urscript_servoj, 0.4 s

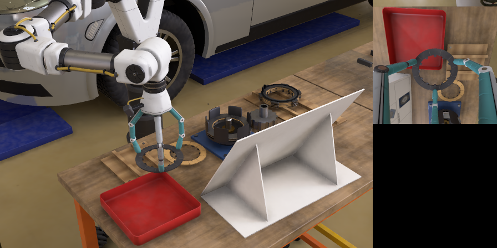R joints 76 68 -75 94 -96 91 63, 505 -371 105, 0 0 -100, -79 61 0, 112, tips 0 -62 199, 54 33 200, -54 32 200. Torso joints 401. Base. Camera 1372 -1108 906, -61 59 -53, 71 71 -3
servoj([1.3221, 1.1854, -1.3042, 1.6361, -1.6710, 1.5955, 1.0952])
rq_move(91)
set_thumb([0.000, -0.062, 0.199])
set_index([0.054, 0.033, 0.200])
set_middle([-0.054, 0.032, 0.200])
set_torso([0.401])
set_base([0.000, 0.000, 0.0000])

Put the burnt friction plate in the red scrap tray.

servoj([1.3017, 1.1621, -1.2976, 1.3291, -1.6909, 1.5495, 0.8128])
rq_move(112)
set_thumb([0.000, -0.030, 0.196])
set_index([0.012, 0.007, 0.193])
set_middle([-0.012, 0.007, 0.193])
set_base([0.000, 0.000, 0.0002])
